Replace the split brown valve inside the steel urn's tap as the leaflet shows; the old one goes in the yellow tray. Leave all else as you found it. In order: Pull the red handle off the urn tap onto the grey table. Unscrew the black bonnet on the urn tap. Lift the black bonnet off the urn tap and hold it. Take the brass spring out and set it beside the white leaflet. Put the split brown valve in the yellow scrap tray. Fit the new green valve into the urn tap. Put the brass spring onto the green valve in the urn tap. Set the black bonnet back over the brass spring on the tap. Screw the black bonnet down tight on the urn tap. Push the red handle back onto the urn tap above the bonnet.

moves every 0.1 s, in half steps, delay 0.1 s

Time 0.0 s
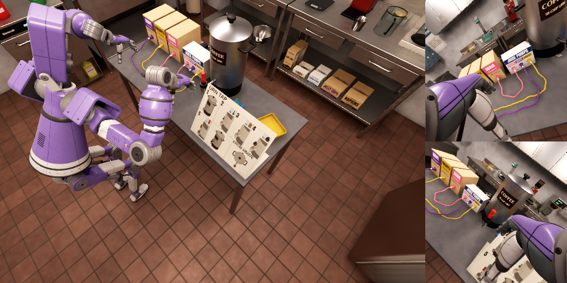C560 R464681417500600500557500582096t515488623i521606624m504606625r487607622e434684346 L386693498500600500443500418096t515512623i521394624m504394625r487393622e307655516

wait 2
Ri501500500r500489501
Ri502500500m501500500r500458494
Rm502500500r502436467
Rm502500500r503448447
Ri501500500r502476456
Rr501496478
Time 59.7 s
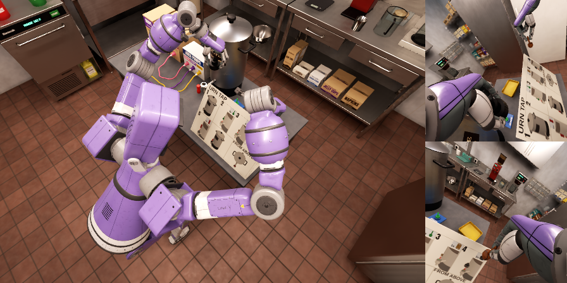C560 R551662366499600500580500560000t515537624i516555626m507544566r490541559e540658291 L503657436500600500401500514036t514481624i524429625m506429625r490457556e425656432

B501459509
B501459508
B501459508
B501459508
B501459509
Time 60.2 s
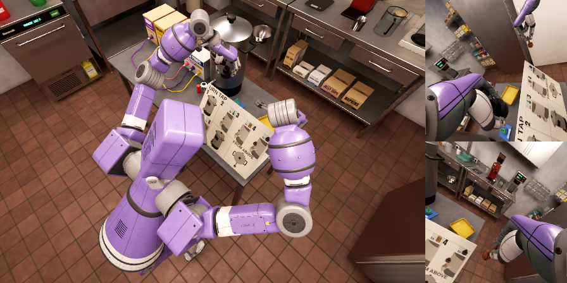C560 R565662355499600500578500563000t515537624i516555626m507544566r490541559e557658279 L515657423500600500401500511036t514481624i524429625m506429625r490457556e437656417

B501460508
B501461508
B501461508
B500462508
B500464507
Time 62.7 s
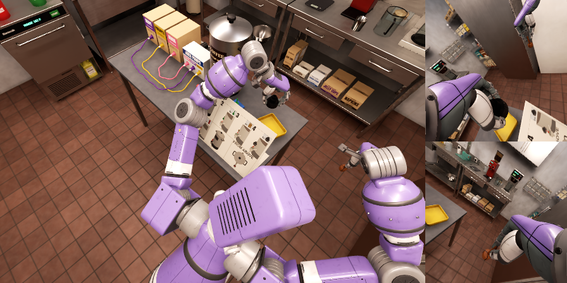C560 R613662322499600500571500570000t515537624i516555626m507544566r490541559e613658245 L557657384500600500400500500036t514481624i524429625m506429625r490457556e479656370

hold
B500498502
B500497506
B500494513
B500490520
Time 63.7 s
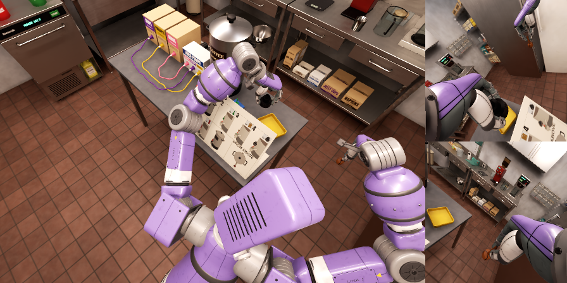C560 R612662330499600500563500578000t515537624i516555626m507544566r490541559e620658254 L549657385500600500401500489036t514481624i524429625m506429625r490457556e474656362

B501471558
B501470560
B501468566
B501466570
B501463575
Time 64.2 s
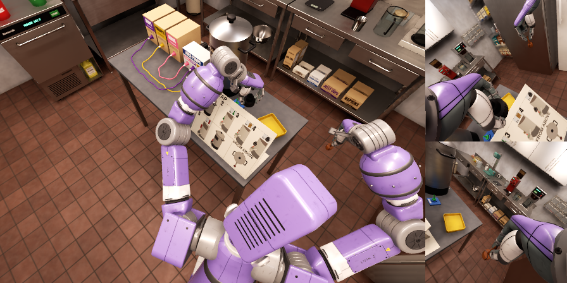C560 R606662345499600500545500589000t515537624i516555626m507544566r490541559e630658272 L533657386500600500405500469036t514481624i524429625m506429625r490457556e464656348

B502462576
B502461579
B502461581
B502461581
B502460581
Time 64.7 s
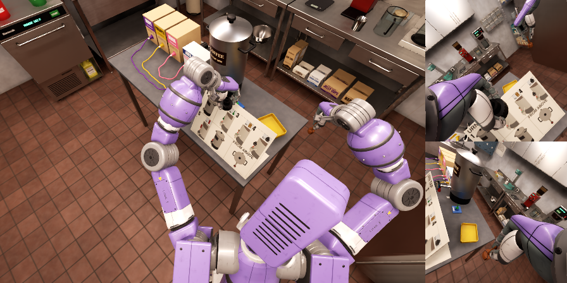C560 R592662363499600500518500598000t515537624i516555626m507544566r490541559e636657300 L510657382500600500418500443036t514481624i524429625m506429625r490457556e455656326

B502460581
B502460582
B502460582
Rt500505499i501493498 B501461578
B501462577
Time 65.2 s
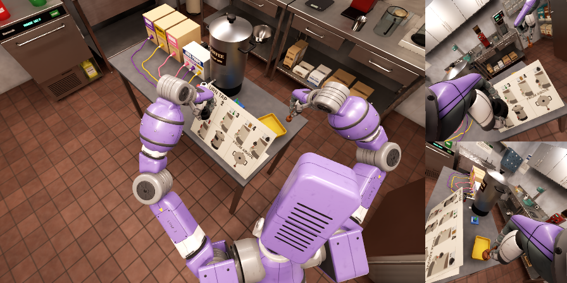C560 R573662377500600499488500599000t515537624i516555626m507544566r490541559e634657330 L490657371500600500438500421036t514481624i524429625m506429625r490457556e453656301

B502464574
B502466570
B501467567
B501469562
B501472556
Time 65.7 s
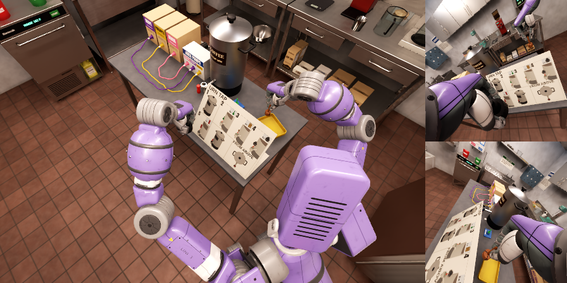C560 R553663384500600499462501592000t515537624i516554626m507544566r490541559e624657355 L474657356500600500462500408036t514481624i524429625m506429625r490457556e458656279

B500474553
B500478546
B500480541
B500483535
B500486529
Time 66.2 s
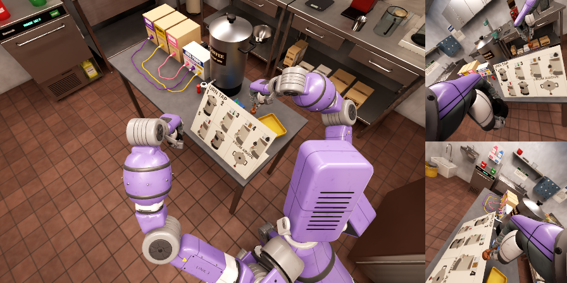C560 R539662386500600499446500584000t515537624i516554626m507544566r490541559e614657370 L467657344500600500479500402036t514481624i524429625m506429625r490457556e465656265

B500490521
B500493514
B500496507
hold
hold
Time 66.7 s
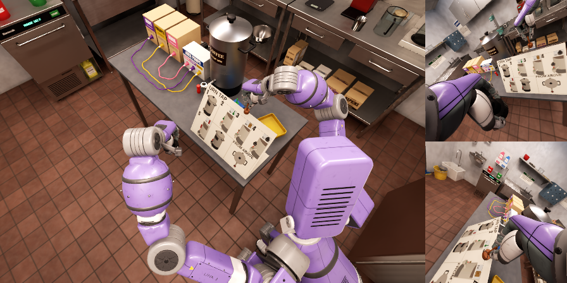C560 R534662386500600499440500580000t515537624i516554626m507544566r490541559e609658376 L464657339500600500486500401036t514481624i524429625m506429625r490457556e468656260

hold
hold
hold
R503502503500502500500
R517512514500508500500
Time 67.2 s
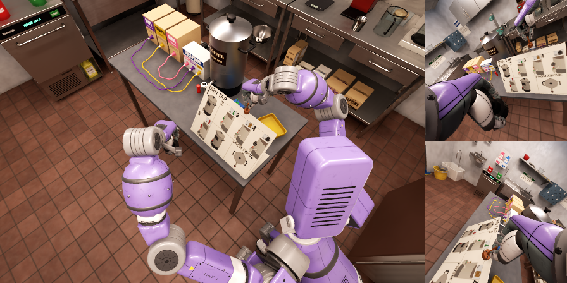C560 R534662386500600499440500580000t515537624i516554626m507544566r490541559e610658376 L464657339500600500486500401036t514481624i524429625m506429625r490457556e468656260

R533526526500516500500
R553546543500528500500t502506498i501495498
R567562557500538500500
R576576558500542500500
R578584556500544500500
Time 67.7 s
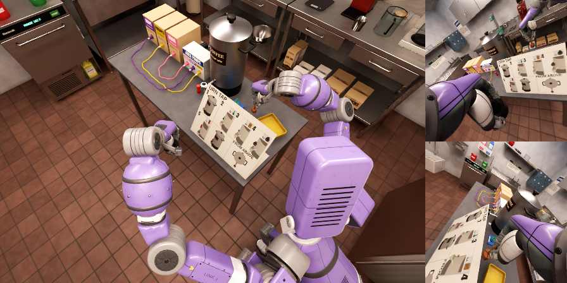C560 R546673396499600499460500592000t516537624i516555626m507544566r490541559e618664377 L464657339500600500486500401036t514481624i524429625m506429625r490457556e468656260

R574594553499544498500e565544493
R570602552499546498500e562542490
R564606547502546499500
R561606542502546499500
R560612540499546498500
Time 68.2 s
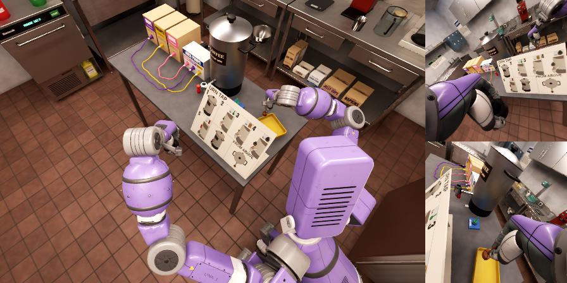C560 R565699409499600500500500600000t516537624i516555626m507544566r490541559e634676375 L464657339500600500486500401036t514481624i524429625m506429625r490457556e468656260

R558612539500544500500
R552608534500542500500
R548600527502540499500
R535576519502530499500
R525552513500520500500
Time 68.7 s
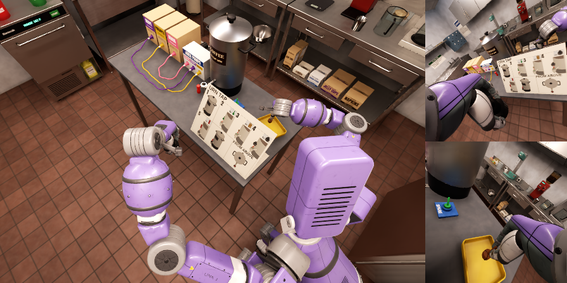C560 R579727418500600500537500593000t516537624i516555626m507544566r490541559e641685373 L464657339500600500486500401036t514481624i524429625m506429625r490457556e468656260

R512526507500510500500
hold
hold
hold
hold
R504516505503500497500
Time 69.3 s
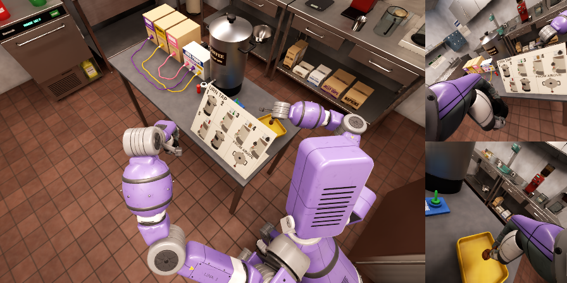C560 R581732419500600500543500590000t516537624i516555626m507544566r490541559e642686372 L464657339500600500486500401036t514481624i524429625m506429625r490457556e468656260

R509532508505500496500
R508542506
R505542503502500499500e506504498
R502538501 Lt500484497m501507498
R500528500t500504499i501495498
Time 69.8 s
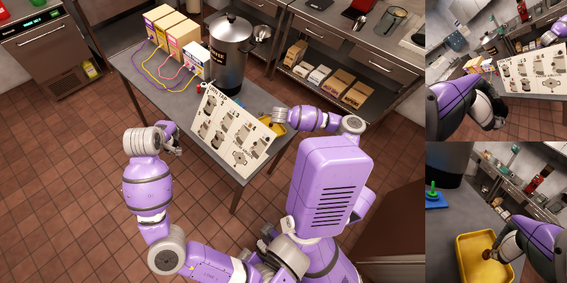C560 R583741421502600503543497590000t516537624i516555626m507544566r490541559e642688372 L464657339500600500486500401036t514481624i524429625m506429625r490457556e468656260

R500516500t500501500i500498500
R500508500t500499500i500501500
Rt500499500i500501500
Rt500498500i500502500 Lt502483497i498510498m500508498
Rt500497500i499503500 Lt502482497
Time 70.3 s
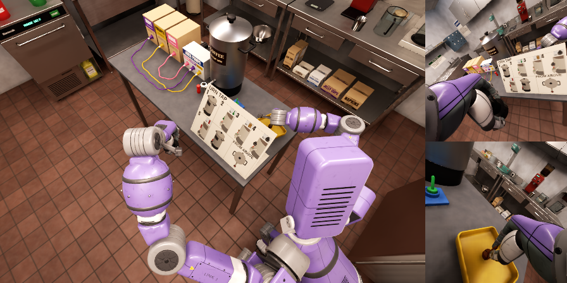C560 R582744421502600503543497590000t515536624i516556626m507544566r490541559e642689372 L464657339500600500486500401036t513481624i524429625m507429626r490457556e468656260

Rt500494500i499507500m500500501r500500501 Lt502482496
Rt500494500i499508500m500500504r500499504 Lt502481496
Rm500500505r500499505 Lm500509497
Rm499500505r500499505 Lt502481496i499511497
R500496500i500500499m499499503 Lt503480496
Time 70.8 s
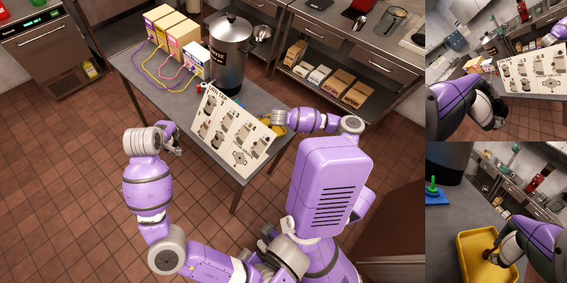C560 R582744421502600503543497590010t515529624i515565626m507544570r490540563e642689372 L464657339500600500486500401036t514481624i523429626m507429626r490457556e468656260

R500478500i500499500m500500502
R499456502m500500502r500500501 Lt503479495m499510497
R487446512
R469446528500498500500
R443456553500484500500e449484524
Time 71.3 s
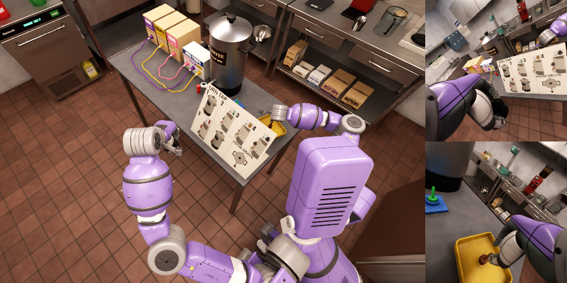C560 R581735422501600503543497590010t515529624i515564626m506543574r490540566e642687373 L464657339500600500486500401036t515480624i524430625m506429626r490457556e468656260

R421468572498468501500e439486525
R412482581498458501500e428486526
R405496585498454501500
R404506583500454500500
R400512585501452502500
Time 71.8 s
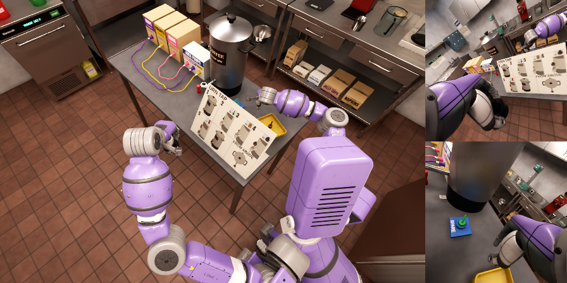C560 R559729442501600501513499599010t515529624i515564626m506543574r490540566e625684379 L464657339500600500486500401036t515480624i524430625m506429626r490457556e468656260

R409514578501456502500
R417516571501460502500
R435514555501468502500
R455512539501478502500
R477508522502488499500
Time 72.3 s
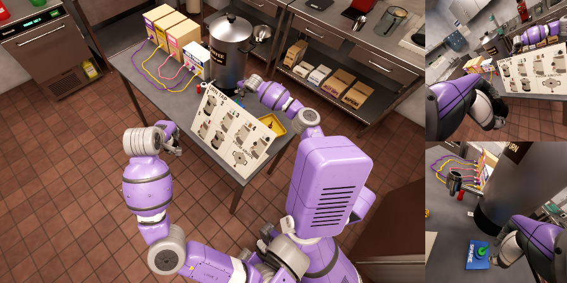C560 R538732459500600499479501598010t515529624i515564626m506543574r490540566e598687381 L464657339500600500486500401036t515480624i524430625m506429626r490457556e468656260

hold
hold
hold
hold
R498518501501500502500
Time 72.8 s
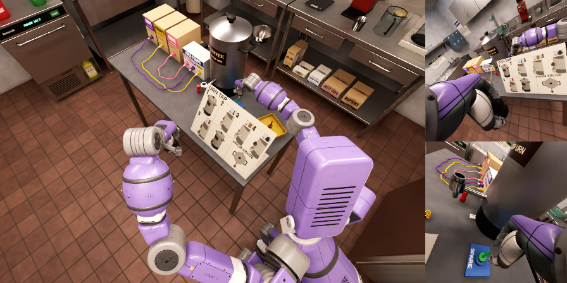C560 R537733461501600500475500597010t515529624i515564626m506543574r490540566e592687380 L464657339500600500486500401036t515480624i524430625m506429626r490457556e468656260

R496534501t500503500i500496500
R498538501t500505500i501494500
R498534499i501493500
R500520500t500504500i501493500
R500508500t500504500i501493500
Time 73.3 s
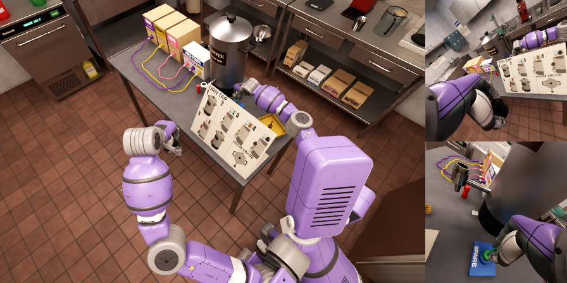C560 R536741461500600500475500597003t515533624i516558626m506543574r490540566e592691380 L464657339500600500486500401036t515480624i524430625m506429626r490457556e468656260

Rt500504500i501493499
Rt499504500i500495499
Rt500503499i500495498
Rt501506498i501493498m500500497r500500497
R500498500
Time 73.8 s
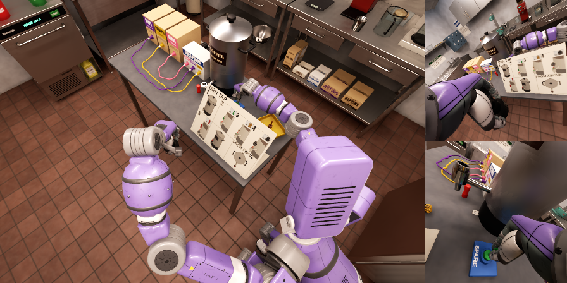C560 R536741461500600500475500597000t515535625i516553626m506543574r490540566e591691380 L464657339500600500486500401036t515480624i524430625m506429626r490457556e468656260

R500480500t501508498i501492498m500500497r500500497
R499458498m500500497r500500497e506474500
R497430490500494500500e513460502
R494406479500490500500t501508498m500500497r500501497
R488388466500486500500
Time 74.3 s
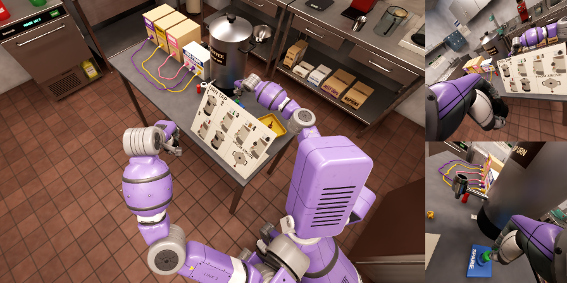C560 R536731460500600500473500596000t515535625i517552626m506543569r490540561e593687380 L464657339500600500486500401036t515480624i524430625m506429626r490457556e468656260

R485384457499484498500
R481384449499484498500m500501498r500501499
R479386444500486500500
R475388437500484500500e504450493
R473394431498484501500e500444487
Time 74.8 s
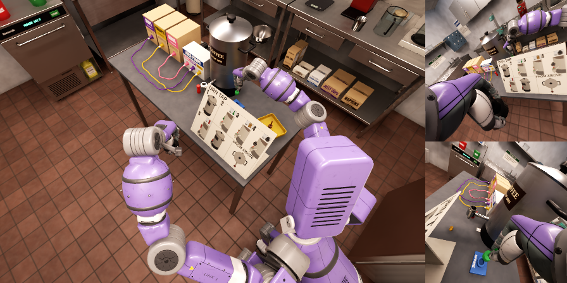C560 R531700447500600501460499592000t515534625i517552626m506544566r490542559e598674380 L464657339500600500486500401036t515480624i524430625m506429626r490457556e468656260

R466398423498484501500e495448485
R464406415498484499500
R461414412500484500500
R456424405500484500500
R457438406500486500500
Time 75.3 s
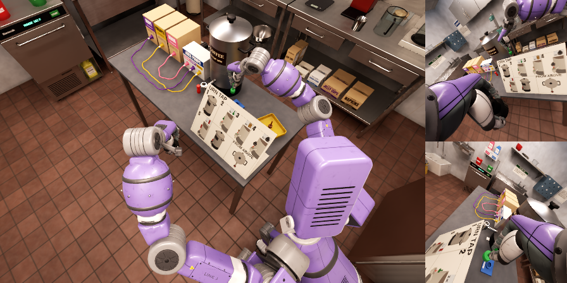C560 R522675425500600501447499585000t515534625i517552626m506544566r490542559e596662377 L464657339500600500486500401036t515480624i524430625m506429626r490457556e468656260

R459450414498488499500i501495499
R468464435498490499500
R475476453e486478488
R487490477500498500500
hold
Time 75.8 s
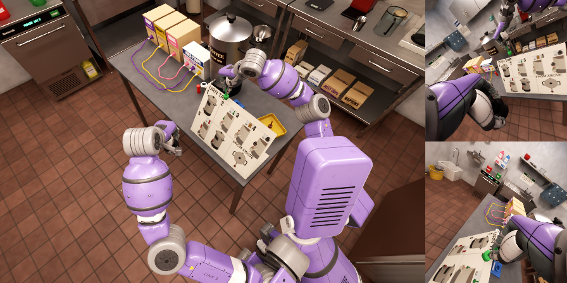C560 R513665407500600500440500580000t515536625i517553626m506544566r490542559e591655373 L464657339500600500486500401036t515480624i524430625m506429626r490457556e468656260

hold
hold
hold
B500502497
Lt501479495i498511497 B500504493
B501507487
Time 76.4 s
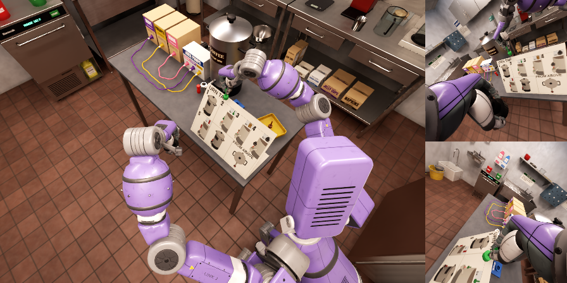C560 R513665407500600500440500580000t515536625i517553626m506544566r490542559e591655373 L464657339500600500486500401036t515480624i524430625m506429626r490457556e468656260

B502510481
B502514476
B502517470
B502519465
B503522461
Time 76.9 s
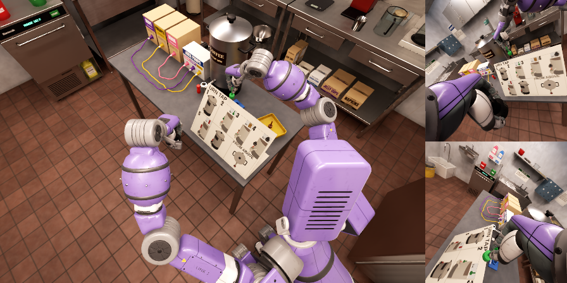C560 R521665409500600500447500585000t515536625i517553626m506544566r490542559e594655368 L466657345500600500477500403036t514480624i524430625m506429626r490457556e464656265

R500500500 B504524457
B504527451
B505529447
B505531444
B506533440
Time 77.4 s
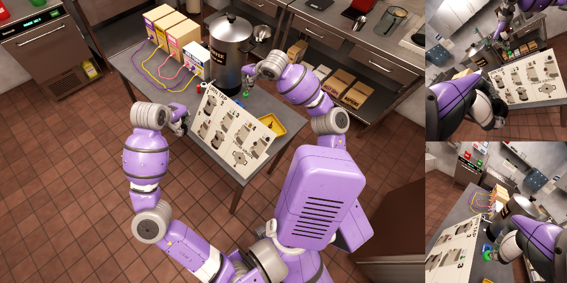C560 R536665410500600500463500593000t515536625i517553626m506544566r490542559e602655358 L472657356500600500461500408036t514480624i524430625m506429626r490457556e456656278

B506535436
B506535436
B506537433
B507538429
B507539429
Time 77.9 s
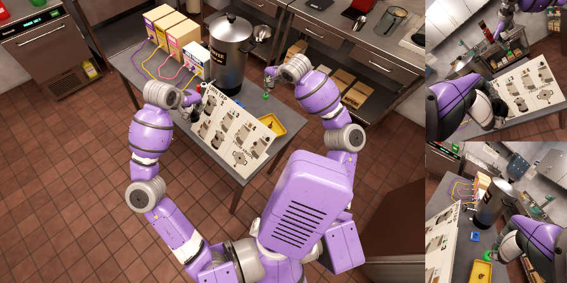C560 R558665407500600500486500599000t515536625i517553626m506544566r490542559e609655342 L483657370500600500440500420036t514480624i524430625m506429626r490457556e449656297

B507540428
B507540427
B507540426
B507541425
B507540428
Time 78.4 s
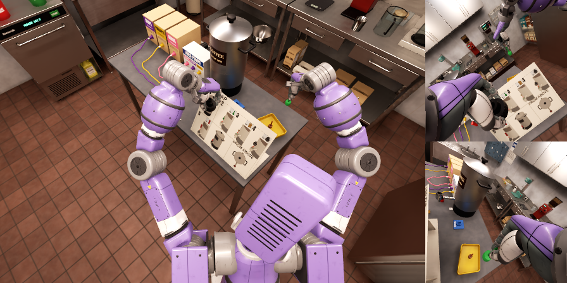C560 R581665398500600500513500599000t515536625i517553626m506544566r490542559e613655321 L499657383500600500421500439036t514480624i524430625m506429626r490457556e446656321

B507539429
B507539429
B507538429
B506537432
B506535436
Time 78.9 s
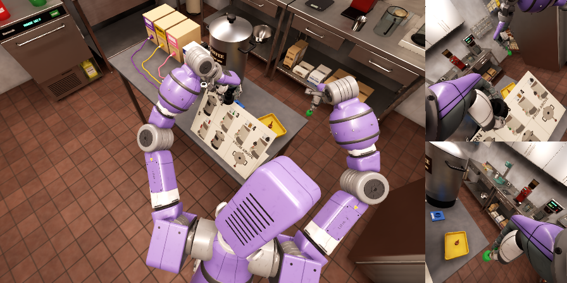C560 R600665383500600500538500593000t515536625i517553626m506544566r490542559e611655301 L516657390500600500408500461036t514480624i524430625m506429626r490457556e450656344

B506534439
B505532442
B505530444
B505528448
B504526452
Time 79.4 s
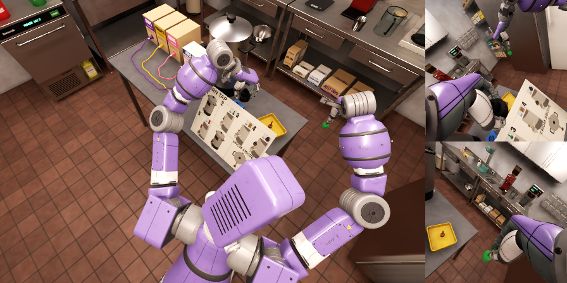C560 R612665368500600500557500582000t515536625i517553626m506544566r490542559e605655285 L532657393500600500402500482036t514480624i524430625m506429626r490457556e458656363

B503524457
B503522462
B503519467
B502515472
B501512477
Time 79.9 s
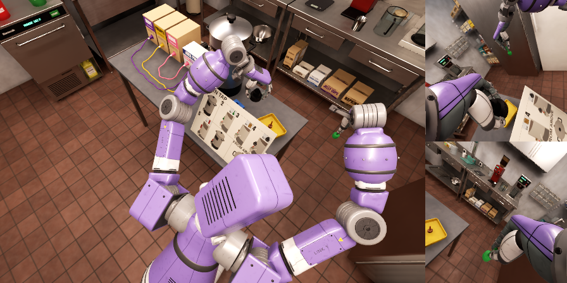C560 R618665357500600500568500573000t515536625i517553626m506544566r490542559e599655275 L542657393500600500400500496036t514480624i524430625m506429626r490457556e465656374

B501509483
B501507488
B501504494
hold
B500501500
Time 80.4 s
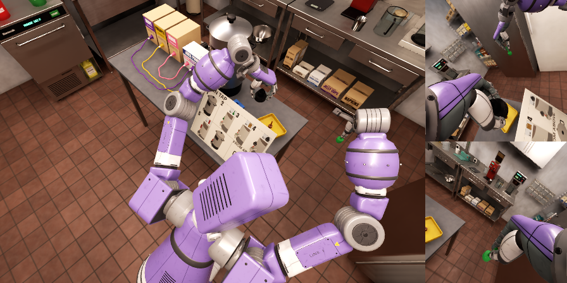C560 R620665353500600500572500570000t515536625i517553626m506544566r490542559e596655271 L546657392500600500400500501036t514480624i524430625m506429626r490457556e469656378

B499504499
B499506498
B500509498
B500511498
B500513498
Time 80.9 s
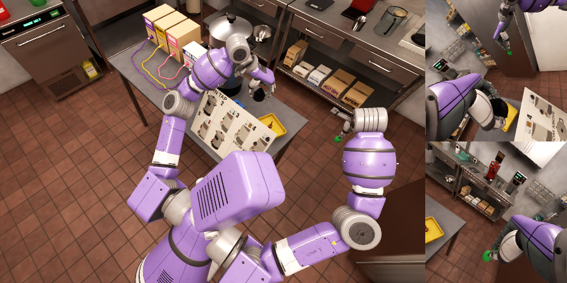C560 R618665354500600500572500569000t515536625i517553626m506544566r490542559e594655272 L544657393500600500400500502036t514480624i524430625m506429626r490457556e467656379

B500514497
B500516496
B500519496
B500521496
B500522496
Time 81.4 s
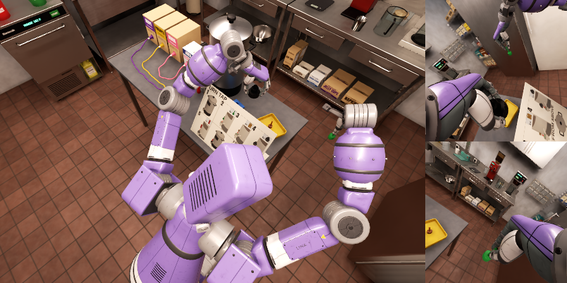C560 R613665357500600500573500569000t515536625i517553626m506544566r490542559e588655276 L540657398500600500400500503036t514480624i524430625m506429626r490457556e462656385

B500524495
B500526495
B499528494
B499529494
B500530494
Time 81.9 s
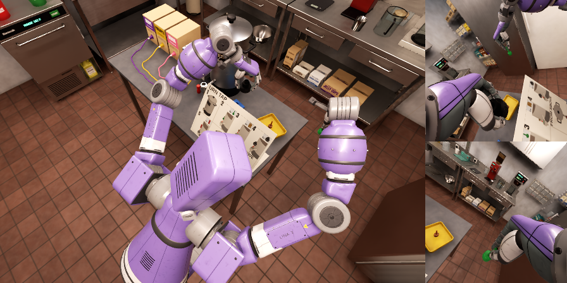C560 R604665363500600500574500567000t515536625i517553626m506544566r490542559e578655282 L531657405500600500400500505036t514480624i524430625m506429626r490457556e454656393

B500532494
B500534493
B500535492
B500536492
B500537493
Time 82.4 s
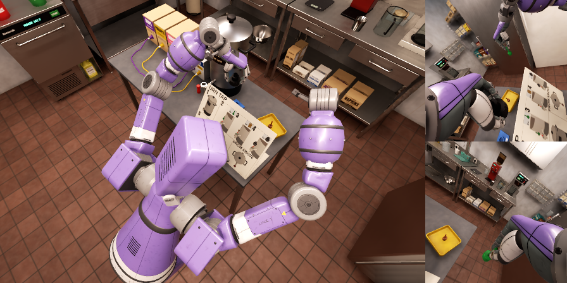C560 R593665371500600500576500565000t515536625i517553626m506544566r490542559e565655290 L521657415500600500400500507036t514480624i524430625m506429626r490457556e444656404

B500538493
B500538492
B499540491
B499541491
B500541492
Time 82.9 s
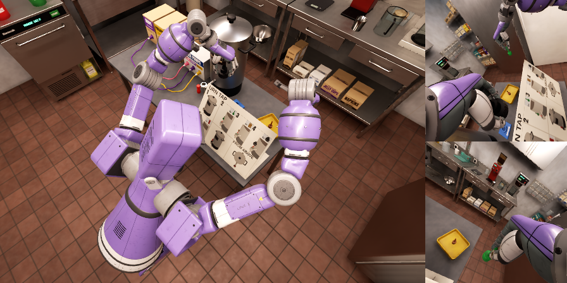C560 R580665380500600500578500563000t515536625i517553626m506544566r490542559e550655300 L510657426500600500401500510036t514480624i524430625m506429626r490457556e433656418

B500541492
B500541492
B500541492
B500542491
B500543491
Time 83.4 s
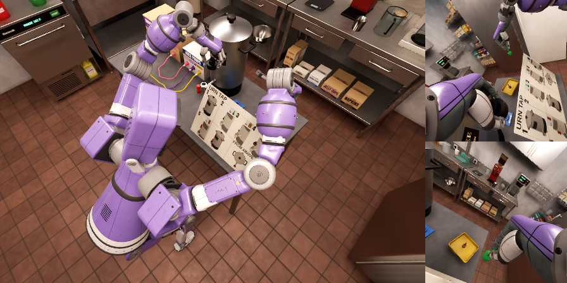C560 R567665391500600500579500561000t515536625i517553626m506544566r490542559e535655312 L498657439500600500401500513036t514480624i524430625m506429626r490457556e421656433

B500543491
B500543492
B499541492
B499540492
B500540491
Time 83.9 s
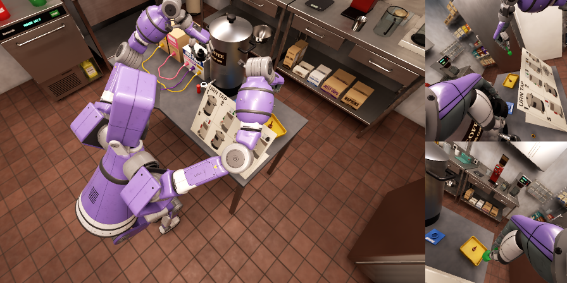C560 R553665402500600500581500558000t515536625i517553626m506544566r490542559e519655324 L486657452500600500401500516036t514480624i524430625m506429626r490457556e409656449

B500540491
B500539492
B500538493
B500537493
B500537492
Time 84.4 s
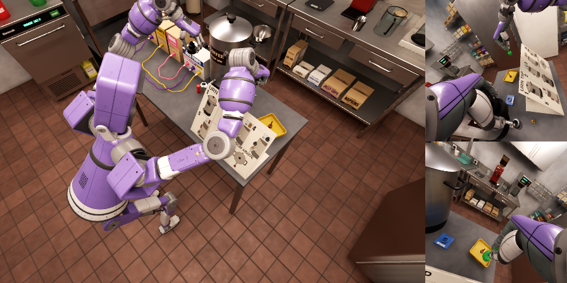C560 R542665413500600500583500556000t515536625i517553626m506544566r490542559e504655336 L476657465500600500402500519036t514480624i524430625m506429626r490457556e398656464

B500535493
B500533493
B499532493
B499532493
B500530494
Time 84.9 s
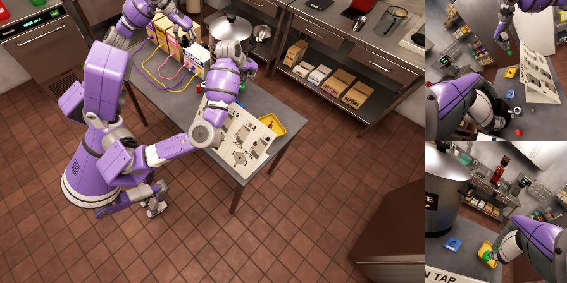C560 R532665422500600500585500553000t515536625i517553626m506544566r490542559e492655346 L467657476500600500402500522036t514480624i524430625m506429626r490457556e389656477

B500528495
B500526495
B500525495
B500523495
B500522495
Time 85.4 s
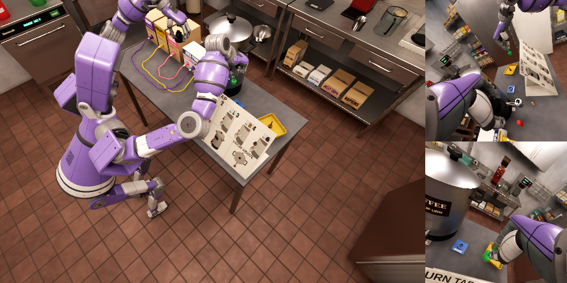C560 R523665430500600500586500552000t515536625i517553626m506544566r490542559e482655355 L460657485500600500403500524036t514480624i524430625m506429626r490457556e382656488

B500519496
B500517497
B499515497
B499514497
B500511498
